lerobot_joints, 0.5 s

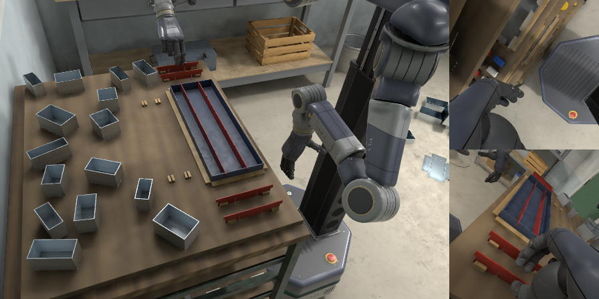R joints 78 77 -91 68 124 -92 -101, 407 -380 942, 0 17 -98, -1 98 17, 18, tips 15 30 124, 24 63 125, 6 63 125, -10 40 66, -21 39 60. L joints 51 37 -130 125 29 -103 75, 140 88 820, -60 23 -76, -75 15 64, 96, tips 15 12 123, 21 -106 124, 4 -106 125, -13 -107 122, -28 -104 102. Torso joints 605. Base. Camera 684 667 1576, -30 -65 -70, -93 36 6
{"right_j1.pos": 77.8, "right_j2.pos": 76.6, "right_j3.pos": -91.5, "right_j4.pos": 68.1, "right_j5.pos": 124.3, "right_j6.pos": -92.2, "right_j7.pos": -101.1, "right_grip.pos": 19, "right_thumb_x.pos": 15.0, "right_thumb_y.pos": 30.4, "right_thumb_z.pos": 124.3, "right_index_x.pos": 23.6, "right_index_y.pos": 63.4, "right_index_z.pos": 125.0, "right_middle_x.pos": 6.0, "right_middle_y.pos": 62.9, "right_middle_z.pos": 125.4, "right_ring_x.pos": -10.0, "right_ring_y.pos": 40.1, "right_ring_z.pos": 65.8, "right_little_x.pos": -21.1, "right_little_y.pos": 38.9, "right_little_z.pos": 59.8, "left_j1.pos": 50.6, "left_j2.pos": 37.2, "left_j3.pos": -129.8, "left_j4.pos": 124.9, "left_j5.pos": 29.4, "left_j6.pos": -103.2, "left_j7.pos": 75.2, "left_grip.pos": 100, "left_thumb_x.pos": 15.1, "left_thumb_y.pos": 12.0, "left_thumb_z.pos": 123.1, "left_index_x.pos": 21.1, "left_index_y.pos": -105.7, "left_index_z.pos": 124.2, "left_middle_x.pos": 4.0, "left_middle_y.pos": -106.2, "left_middle_z.pos": 125.3, "left_ring_x.pos": -12.5, "left_ring_y.pos": -106.9, "left_ring_z.pos": 121.6, "left_little_x.pos": -28.1, "left_little_y.pos": -104.4, "left_little_z.pos": 102.2, "t1.pos": 604.6, "forward.pos": 0.0, "left.pos": 0.0, "turn_left.pos": 0.0}

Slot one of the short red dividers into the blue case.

{"right_j1.pos": 77.3, "right_j2.pos": 74.4, "right_j3.pos": -92.2, "right_j4.pos": 67.0, "right_j5.pos": 122.5, "right_j6.pos": -91.2, "right_j7.pos": -102.5, "right_grip.pos": 1, "right_thumb_x.pos": 15.1, "right_thumb_y.pos": 39.0, "right_thumb_z.pos": 124.3, "right_index_x.pos": 23.6, "right_index_y.pos": 56.3, "right_index_z.pos": 125.0, "right_middle_x.pos": 6.0, "right_middle_y.pos": 52.8, "right_middle_z.pos": 125.5, "right_ring_x.pos": -10.0, "right_ring_y.pos": 40.1, "right_ring_z.pos": 65.3, "right_little_x.pos": -21.6, "right_little_y.pos": 38.7, "right_little_z.pos": 60.0, "left_j1.pos": 50.6, "left_j2.pos": 37.2, "left_j3.pos": -129.8, "left_j4.pos": 124.9, "left_j5.pos": 29.4, "left_j6.pos": -103.2, "left_j7.pos": 75.2, "left_grip.pos": 100, "left_thumb_x.pos": 15.1, "left_thumb_y.pos": 12.0, "left_thumb_z.pos": 123.1, "left_index_x.pos": 21.1, "left_index_y.pos": -105.7, "left_index_z.pos": 124.2, "left_middle_x.pos": 4.0, "left_middle_y.pos": -106.2, "left_middle_z.pos": 125.3, "left_ring_x.pos": -12.5, "left_ring_y.pos": -106.9, "left_ring_z.pos": 121.6, "left_little_x.pos": -28.1, "left_little_y.pos": -104.4, "left_little_z.pos": 102.2, "t1.pos": 604.6, "forward.pos": 0.0, "left.pos": 0.0, "turn_left.pos": 0.0}
